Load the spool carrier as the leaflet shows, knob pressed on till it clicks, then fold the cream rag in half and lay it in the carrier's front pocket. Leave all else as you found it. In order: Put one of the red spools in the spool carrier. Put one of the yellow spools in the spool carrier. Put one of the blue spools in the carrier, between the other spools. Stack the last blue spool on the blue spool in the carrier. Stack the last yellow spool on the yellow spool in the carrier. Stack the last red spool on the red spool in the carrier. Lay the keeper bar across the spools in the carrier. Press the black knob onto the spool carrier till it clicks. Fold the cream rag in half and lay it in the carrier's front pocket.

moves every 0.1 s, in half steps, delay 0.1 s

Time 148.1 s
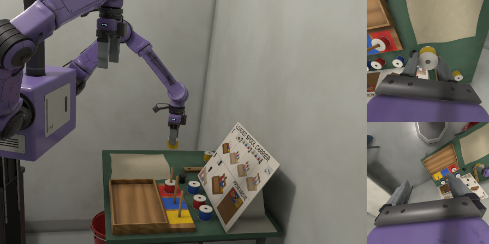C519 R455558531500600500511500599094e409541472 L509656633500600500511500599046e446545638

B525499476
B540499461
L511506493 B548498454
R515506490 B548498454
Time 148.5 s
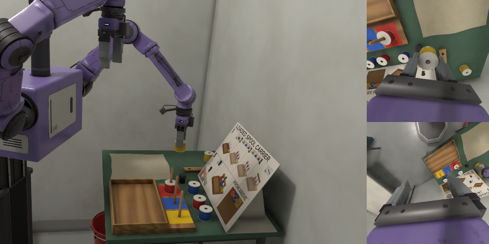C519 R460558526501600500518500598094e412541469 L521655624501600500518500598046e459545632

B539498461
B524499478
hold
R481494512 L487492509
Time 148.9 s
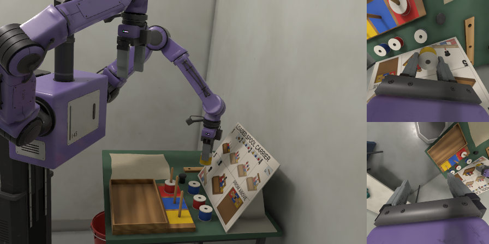C519 R475559511499600501529500596094e416541462 L545656602499600501529500596046e482545619

hold
hold
hold
hold
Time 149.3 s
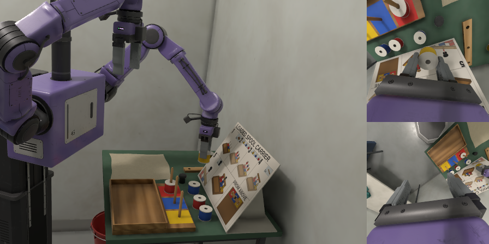C519 R472558514500600500528500596094e417541463 L542655604500600500528500596046e482545620

hold
hold
hold
hold
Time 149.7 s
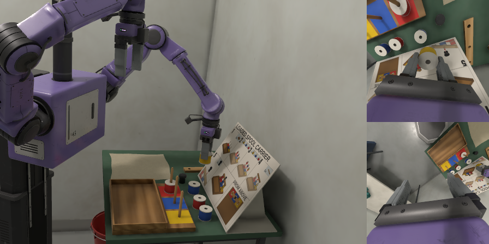C519 R473558512500600500528500596094e417541462 L543656603500600500528500596046e482545620

hold
R502500498
hold
L498496500
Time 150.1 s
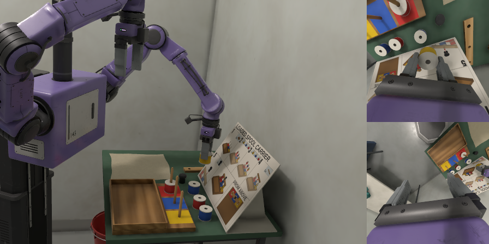C519 R473558513500600500528500596094e417541462 L543656603500600500528500596046e482545620

L495480494
L494460482
L484444457
L473436428
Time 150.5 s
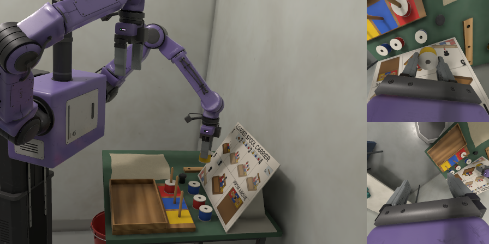C519 R473558513500600500528500596094e417541463 L543653603500600500528500596046e481544620

L462440403
L456450384
L455464374
L455476370
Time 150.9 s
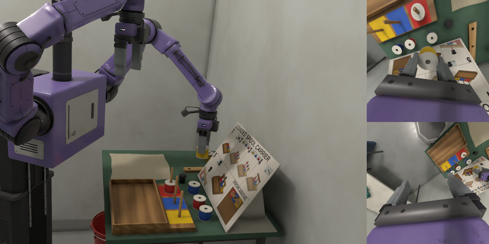C519 R473558513500600500528500596094e417541463 L538644590500600500528500596046e474539613

L455490368
L453504368
L453518368498502500500
L453530370
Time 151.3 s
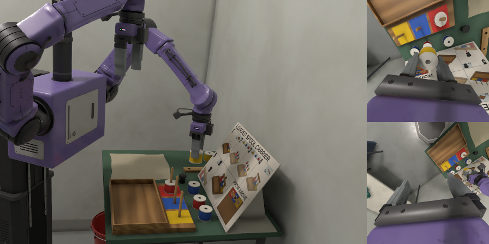C519 R473558513500600500528500596094e417541463 L531641569500600501528499596046e470539602

L458544380e508530435
L461558393e521536446
L470564423e531538465
L481560450e534534480
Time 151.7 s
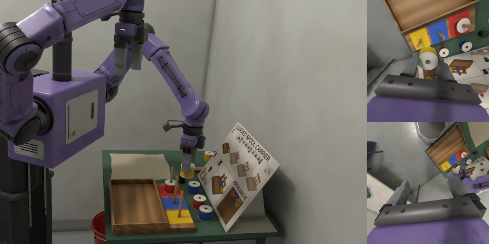C519 R473558513500600500528500596094e417541463 L523647549500600500529500596046e470543591

L489544475e527524493
hold
L498508498500500500500
hold
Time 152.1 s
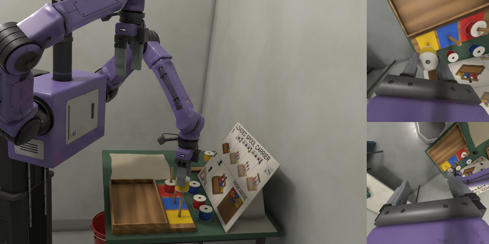C519 R473558513500600500528500596094e417541463 L521655542500600500529500596046e475547589

hold
hold
L502506500
L504514500
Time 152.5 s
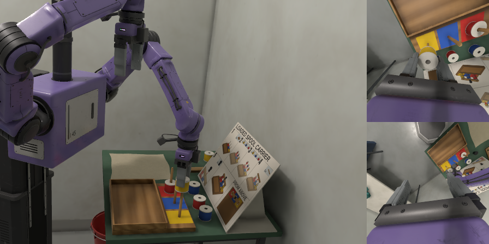C519 R473558513500600500528500596094e417541463 L521655542500600500529500596046e475547589

L504522500
L502526502
L500528500
L500530500
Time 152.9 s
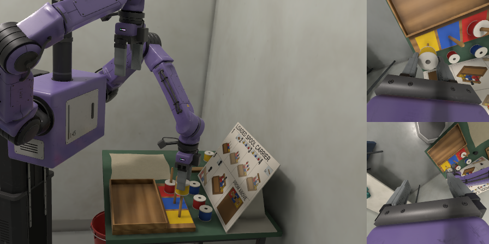C519 R473558513500600500528500596094e417541462 L521659542500600500529500596046e476549588

L500544500
L500562502e527532489
L500584500e539546490
L500598500
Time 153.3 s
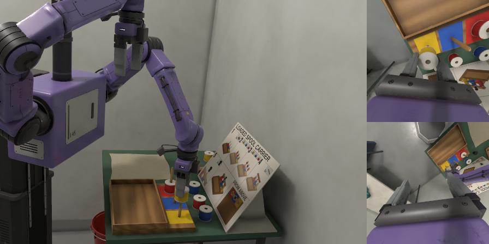C519 R473558513500600500528500596094e417541462 L521665542500600500529500596046e478552586

L500592500
L500574500e527546487
L498546500e522530498
R498500500 L498526500500500500518e517518504
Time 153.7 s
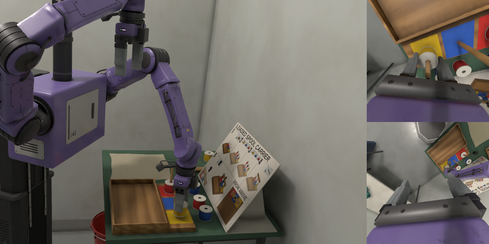C519 R473558513500600500528500596094e417541462 L522680542500600500529500596046e484561583

Le509508505
L500502500
hold
hold
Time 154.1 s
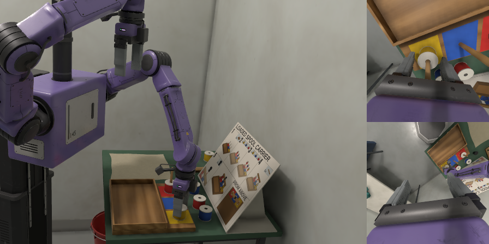C519 R473558513500600500528500596094e417541462 L521682542500600500529500596064e487564584

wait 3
L500478500
L500452500
L500418500
L498396502
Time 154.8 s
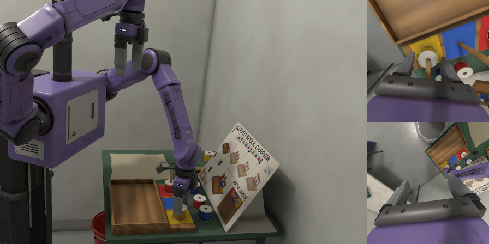C519 R473558513500600500528500596094e417541462 L521680542500600500529500596064e486562585

L502390502
L507400505500500500500
L525420512
L542442518
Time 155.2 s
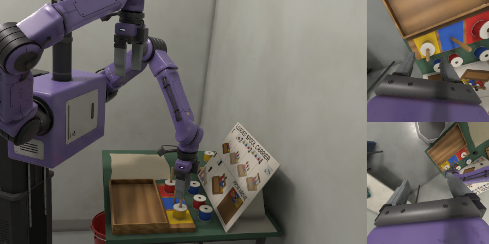C519 R473558513500600500528500596094e417541463 L521665542500600500529500596064e481552590

L565472526
L578500532
L584534534500500500500
L584562534
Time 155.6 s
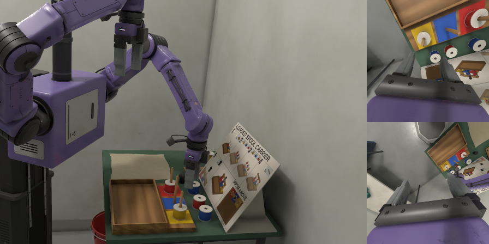C519 R473558513500600500528500596094e417541462 L530657546500600500529500596064e483552594

L571588529
L557602524
L538598516
L521580510e532558495
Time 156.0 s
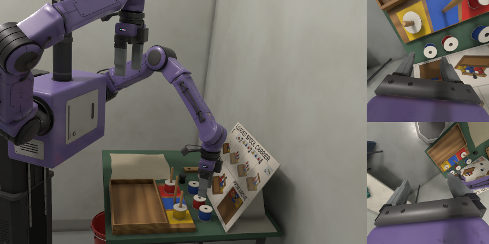C519 R473558513500600500528500596094e417541462 L541666550500600500529500596064e491562594

L509552505
L502526502
hold
hold
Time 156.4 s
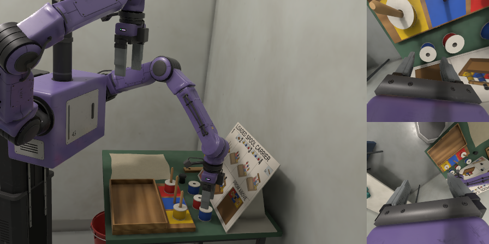C519 R473558513500600500528500596094e417541462 L545679552500600500529500596064e495570594

hold
hold
L500516500
L500530500
L500538500
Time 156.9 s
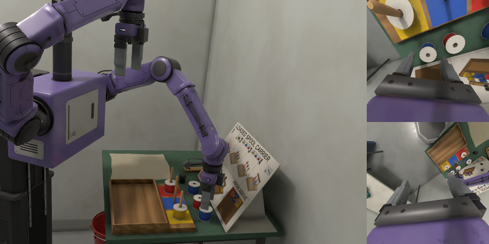C519 R473558513500600500528500596094e417541462 L545679552500600500529500596064e496570593

L500536500
L500528500
L498520500
hold
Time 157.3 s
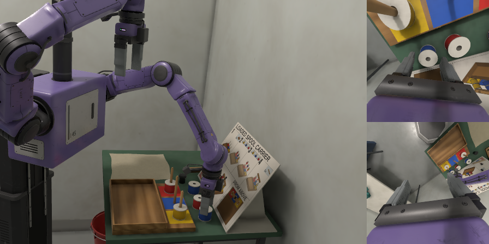C519 R473558513500600500528500596094e417541462 L545685552500600500529500596064e497574592

hold
hold
L500500500500500500471
hold
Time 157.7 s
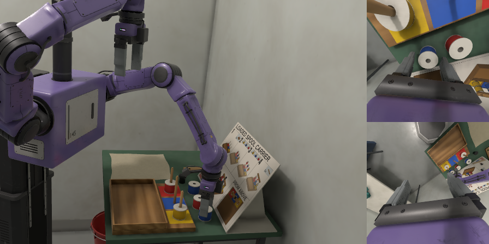C519 R473558513500600500528500596094e417541463 L545686552500600500529500596064e497575592

hold
hold
L500496500
L498476500
L494448503
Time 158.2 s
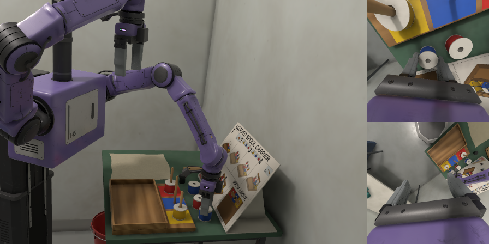C519 R473558513500600500528500596094e417541463 L545686552500600500529500596047e497575592

L486414505
L475390511
L463376516
L454372521
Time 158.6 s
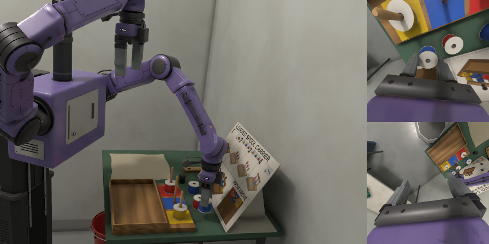C519 R473558513500600500528500596094e417541463 L543675553501600500529500596047e494566594

L442374524
L431382529
L419404534e429416553
L411428537
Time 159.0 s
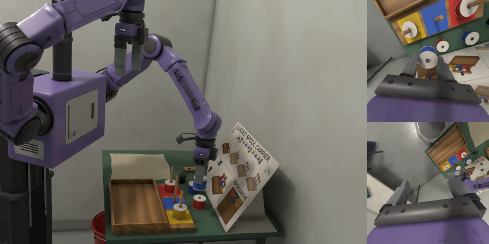C519 R473558513500600500528500596094e417541462 L535655556501600500529500596047e484550601

L411464537
L419496534
L438522526
L458534518
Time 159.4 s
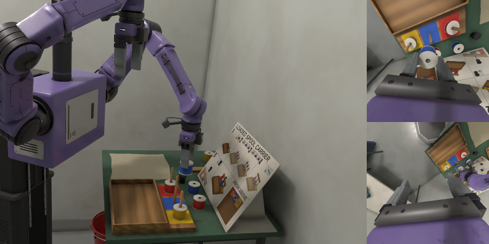C519 R473558513500600500528500596094e417541462 L523647561501600499529500596047e474540608

L477528510
hold
L496506502
hold
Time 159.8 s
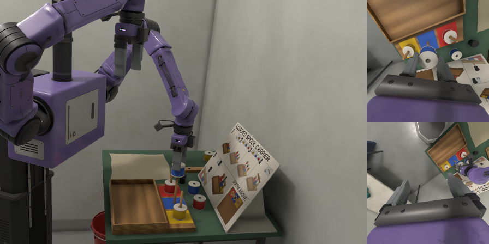C519 R473558513500600500528500596094e417541463 L516651564500600500529500596047e472539608

hold
hold
L500508498
L502516498
L502524500
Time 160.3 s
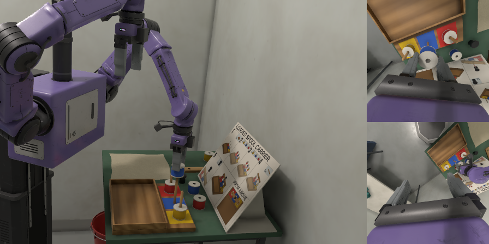C519 R473558513500600500528500596094e417541463 L516652564500600500529500596047e473539607

L500528500
L500530500
L500534500
L500550500
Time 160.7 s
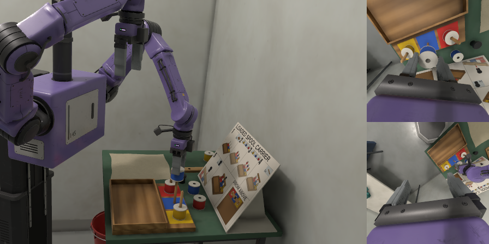C519 R473558513500600500528500596094e417541463 L516655564500600500529500596047e475541606

L500572500
L500594500
L500604500
L500596500498500498500
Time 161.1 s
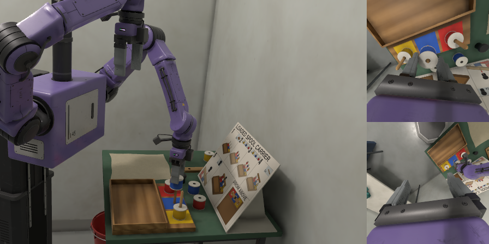C519 R473558513500600500528500596094e417541463 L516666564500600500529500596047e479546601

L498576500
L498550500
L498528500500500500517
L500510500
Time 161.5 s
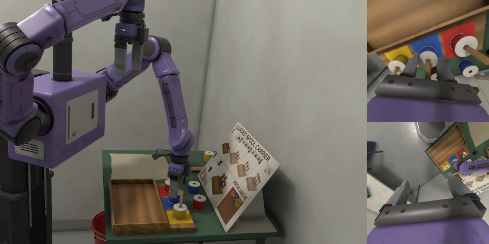C519 R473558513500600500528500596094e417541463 L516680564500600499529500596047e485553596

hold
hold
hold
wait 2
L500476500
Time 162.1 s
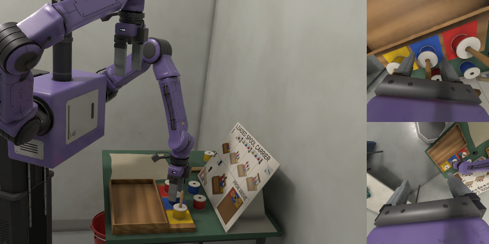C519 R473558513500600500528500596094e417541462 L516681564500600500529500596064e486554595

L500450500
L500416500
L498392500e455440549
L498384502e451440555
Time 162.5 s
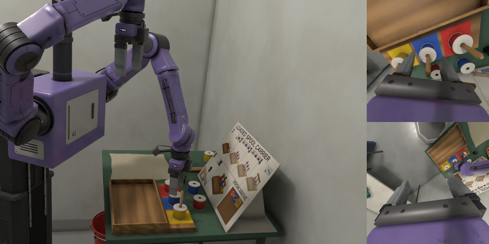C519 R473558513500600500528500596094e417541462 L516673564500600500529500596064e483550597

L501392508e455448555
L512412521
L522434538
L534460559
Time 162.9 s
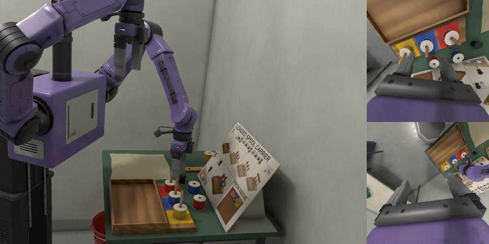C519 R473558513500600500528500596094e417541462 L517656566501600499529500596064e475541606

L542486576
L549514590
L554542597
L554564597
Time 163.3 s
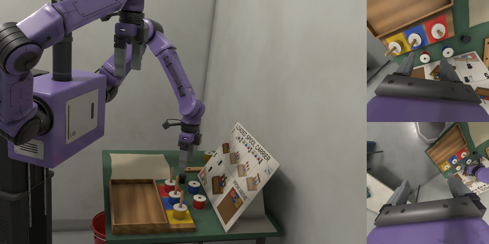C519 R473558513500600500528500596094e417541462 L524654578500600499529501596064e476540615

L554580593
L546592582
L539596570502500498500
L527590550e551556509
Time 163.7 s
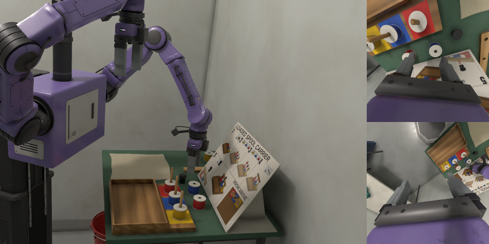C519 R473558513500600500528500596094e417541462 L532667592500600499529501596064e484547620

L517574528
L507550513
hold
hold
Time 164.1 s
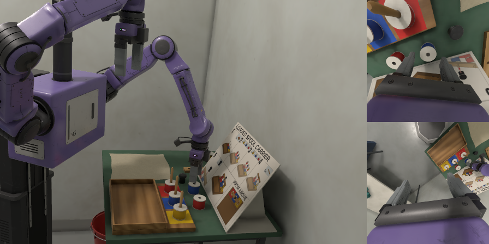C519 R473558513500600500528500596094e417541462 L535678597500600500529500596064e491555621

hold
hold
hold
L500518500
L500534498
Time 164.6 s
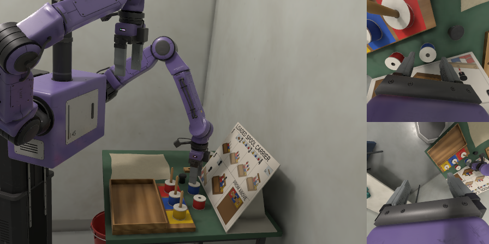C519 R473558513500600500528500596094e417541463 L535679597501600500529500596064e492556621

L500544498
L500542498500500502500
L500532500
L500522500
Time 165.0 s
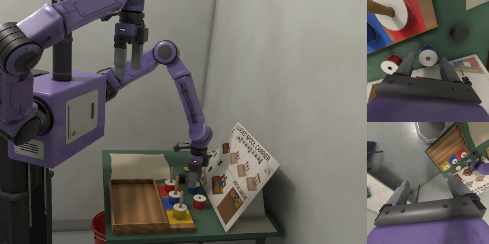C519 R473558513500600500528500596094e417541463 L535684597500600500529500596064e495559619

L500512500
hold
hold
L500500500500500500471
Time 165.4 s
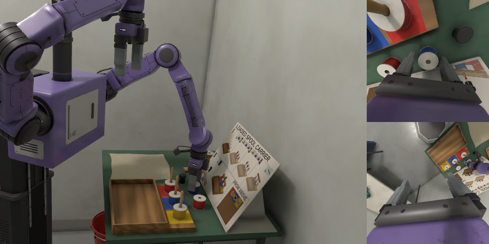C519 R473558513500600500528500596094e417541463 L535688597500600500529500596064e496562619

hold
hold
hold
L500496500
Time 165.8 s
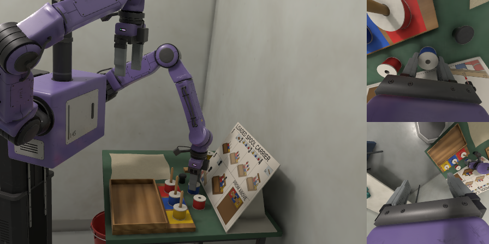C519 R473558513500600500528500596094e417541462 L535688597500600500529500596046e496562619

L498472496
L495444490
L486410477
L476388462
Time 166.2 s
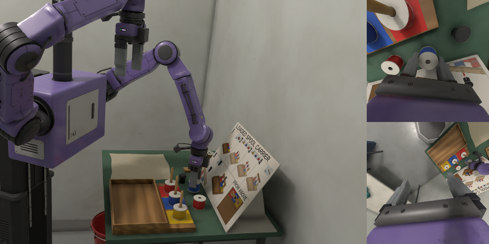C519 R473558513500600500528500596094e417541463 L535684597500600500529500596046e494559619

L469376447
L461374436500500500500
L456378426e427434493
L452386420
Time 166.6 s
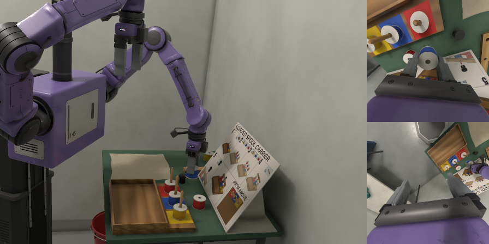C519 R473558513500600500528500596094e417541463 L530663588500600500529500596046e484547619

L449404417
L449426415
L451460414
L456492420
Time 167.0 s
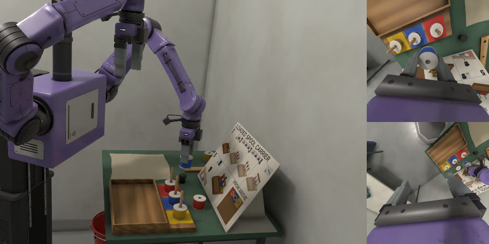C519 R473558513500600500528500596094e417541463 L523649576501600500529500596046e474539616

L466522437
L476538458
L486534477
hold
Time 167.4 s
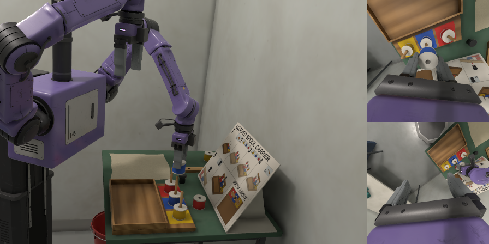C519 R473558513500600500528500596094e417541463 L517651565500600500529500596046e472539608

hold
hold
hold
hold
L500506500
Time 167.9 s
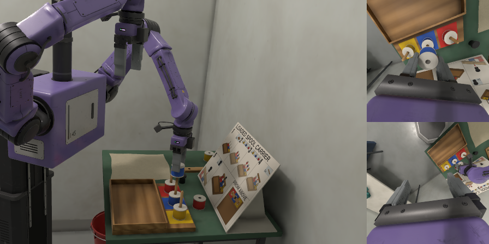C519 R473558513500600500528500596094e417541463 L516653564500600500529500596046e473539607

L502512500
L502518500
L502522500
L500524500
